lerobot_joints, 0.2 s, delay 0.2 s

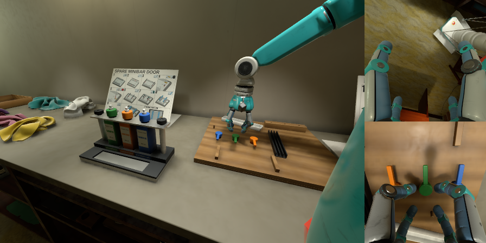R joints 51 99 -83 100 97 -54 32, 336 -569 875, 0 0 -100, 93 -36 0, 44, tips 0 -29 123, 28 0 123, 0 28 123, -29 0 123. L joints 87 78 -45 115 -61 113 -25, 346 300 1218, 0 0 -100, 0 -100 0, 126, tips 0 73 123, 73 0 123, 0 -73 123, -73 0 123. Torso joints 482. Base. Head -46 23. Camera 141 -66 1111, 64 -66 -39, -72 -70 0
{"right_j1.pos": 51.0, "right_j2.pos": 99.0, "right_j3.pos": -83.3, "right_j4.pos": 100.2, "right_j5.pos": 97.1, "right_j6.pos": -54.1, "right_j7.pos": 32.2, "right_grip.pos": 35, "right_thumb_x.pos": 0.0, "right_thumb_y.pos": -28.6, "right_thumb_z.pos": 122.8, "right_index_x.pos": 28.2, "right_index_y.pos": 0.0, "right_index_z.pos": 123.4, "right_middle_x.pos": 0.0, "right_middle_y.pos": 28.4, "right_middle_z.pos": 123.2, "right_ring_x.pos": -28.7, "right_ring_y.pos": 0.0, "right_ring_z.pos": 122.8, "left_j1.pos": 87.4, "left_j2.pos": 78.3, "left_j3.pos": -44.5, "left_j4.pos": 115.1, "left_j5.pos": -61.3, "left_j6.pos": 113.3, "left_j7.pos": -24.8, "left_grip.pos": 100, "left_thumb_x.pos": 0.0, "left_thumb_y.pos": 72.7, "left_thumb_z.pos": 123.1, "left_index_x.pos": 72.8, "left_index_y.pos": 0.0, "left_index_z.pos": 123.1, "left_middle_x.pos": 0.0, "left_middle_y.pos": -72.8, "left_middle_z.pos": 123.1, "left_ring_x.pos": -72.8, "left_ring_y.pos": 0.0, "left_ring_z.pos": 123.1, "t1.pos": 481.7, "forward.pos": 0.0, "left.pos": 0.0, "turn_left.pos": 0.0, "pan.pos": -45.7, "tilt.pos": 23.1}

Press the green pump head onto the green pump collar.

{"right_j1.pos": 52.5, "right_j2.pos": 95.4, "right_j3.pos": -89.2, "right_j4.pos": 97.3, "right_j5.pos": 96.3, "right_j6.pos": -49.5, "right_j7.pos": 31.2, "right_grip.pos": 35, "right_thumb_x.pos": 0.0, "right_thumb_y.pos": -28.7, "right_thumb_z.pos": 122.8, "right_index_x.pos": 28.8, "right_index_y.pos": 0.0, "right_index_z.pos": 123.2, "right_middle_x.pos": 0.0, "right_middle_y.pos": 28.0, "right_middle_z.pos": 123.1, "right_ring_x.pos": -28.5, "right_ring_y.pos": 0.0, "right_ring_z.pos": 123.2, "left_j1.pos": 87.5, "left_j2.pos": 78.2, "left_j3.pos": -44.5, "left_j4.pos": 115.1, "left_j5.pos": -61.2, "left_j6.pos": 113.3, "left_j7.pos": -24.7, "left_grip.pos": 100, "left_thumb_x.pos": 0.0, "left_thumb_y.pos": 72.7, "left_thumb_z.pos": 123.1, "left_index_x.pos": 72.8, "left_index_y.pos": 0.0, "left_index_z.pos": 123.1, "left_middle_x.pos": 0.0, "left_middle_y.pos": -72.8, "left_middle_z.pos": 123.1, "left_ring_x.pos": -72.8, "left_ring_y.pos": 0.0, "left_ring_z.pos": 123.1, "t1.pos": 481.1, "forward.pos": 0.0, "left.pos": 0.0, "turn_left.pos": 0.0, "pan.pos": -45.5, "tilt.pos": 23.1}
